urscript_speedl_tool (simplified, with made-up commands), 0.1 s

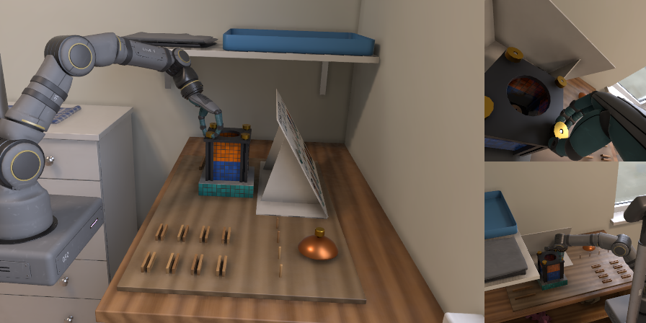R -80 349 1198, 0 100 0, 86 0 -51, 19, tips 13 23 104, 20 54 105, 6 55 105. Base. Camera 1344, 1 34 94, 100 -3 0

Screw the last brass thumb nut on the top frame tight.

speedl(in_tool([0.007, -0.002, -0.002, 0.07, -0.05, -0.90]), a=5)
rq_move(189)
set_thumb([-0.010, -0.011, 0.002])
set_index([0.004, 0.012, 0.001])
set_middle([0.000, 0.000, 0.000])
set_base([0.000, 0.000, 0.00])
